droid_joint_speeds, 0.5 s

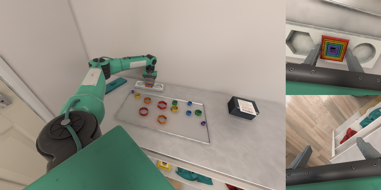R joints 146 80 -125 117 -73 104 -144, 430 -444 266, 0 0 -100, 0 100 0, 110. L joints 85 61 -92 66 91 -82 38, 650 578 34, 0 0 -100, -55 84 0, 61. Torso joints 553. Base. Head 48 41. Camera 110 62 552, 51 56 -65, 74 -67 0

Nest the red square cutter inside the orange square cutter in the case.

[0.00, 0.00, 0.00, 0.00, 0.00, 0.00, 0.00, 0.00, 0.10, 0.04, -0.05, 0.06, 0.03, -0.05, 0.02, 0.42, 0.001, 0.000, 0.000, 0.000, 0.00, 0.00]
